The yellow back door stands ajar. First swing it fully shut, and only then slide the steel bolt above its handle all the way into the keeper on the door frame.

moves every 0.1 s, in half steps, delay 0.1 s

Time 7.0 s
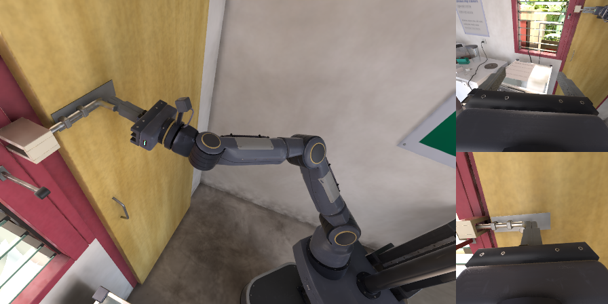C548 R447580346407480531531500595000e575606354 L611636198401507509509503600110e686587254

R484500463
R486500469
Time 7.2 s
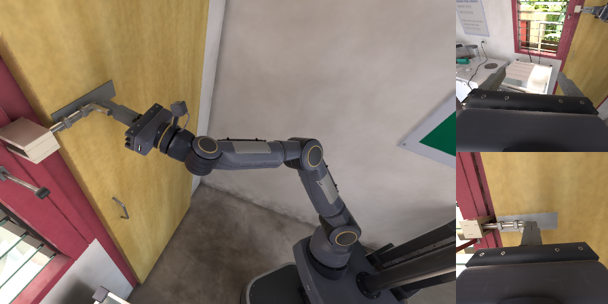C548 R446580343407480532532500595000e572608351 L611636198401507509509503600110e686587254

R485500466
R486500469
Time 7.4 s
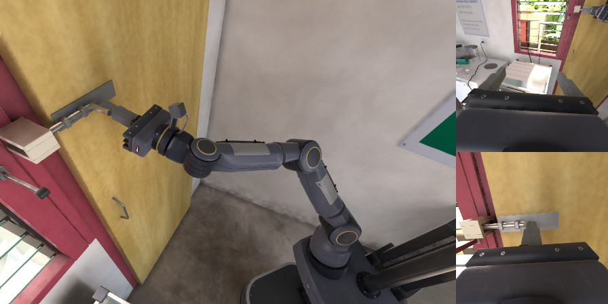C548 R446580342408480533534500594000e571609349 L611636198401507509509503600110e686587254

R486500469
R486500469
